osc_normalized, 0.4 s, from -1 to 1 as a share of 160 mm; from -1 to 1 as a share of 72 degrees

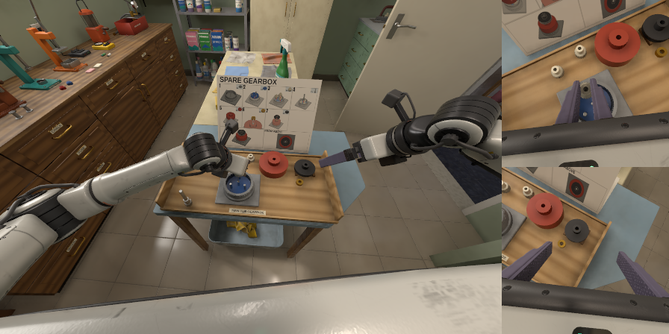R 450 -317 188, 49 11 -87, 20 -98 0, 128. L 506 2 110, 48 -25 -84, -47 -88 0, 19. Base. Head -5 52. Camera 145 -7 573, 61 -6 -79, -9 -100 0

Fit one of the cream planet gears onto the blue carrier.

[0.000, 0.000, 0.000, 0.000, 0.000, 0.000, -1.00, -0.001, -0.001, -0.028, 0.000, 0.000, 0.000, 1.00, 0.000, 0.000, 0.000, 0.000, 0.000]
